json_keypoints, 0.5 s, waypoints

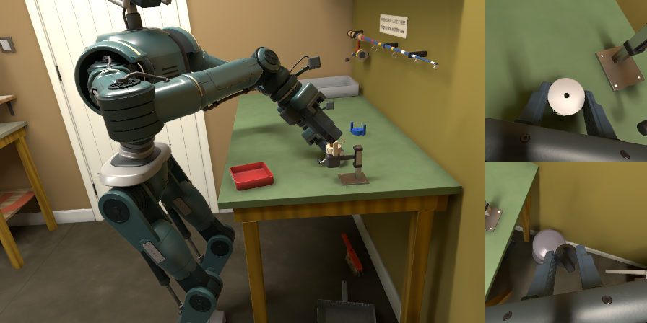R 537 -252 224, 67 -1 -75, 46 -79 42, 28. L 578 75 35, 61 -28 -74, -41 -91 0, 44. Base. Camera 483 -991 503, -18 90 -41, 98 15 -10
{"right": {"points": [456.6, -250.6, 313.9, 525.6, -233.0, 214.4, 547.4, -270.6, 234.4]}, "left": {"points": [504.3, 108.6, 123.6, 564.7, 46.2, 34.7, 590.8, 104.8, 34.5]}, "base": [0.0, 0.0, 0.000]}

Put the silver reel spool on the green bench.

{"right": {"points": [456.5, -250.6, 314.1, 526.8, -235.3, 215.8, 546.0, -268.3, 233.3]}, "left": {"points": [505.1, 108.3, 114.7, 567.0, 48.4, 26.2, 590.7, 101.7, 26.0]}, "base": [0.1, 0.0, 0.000]}
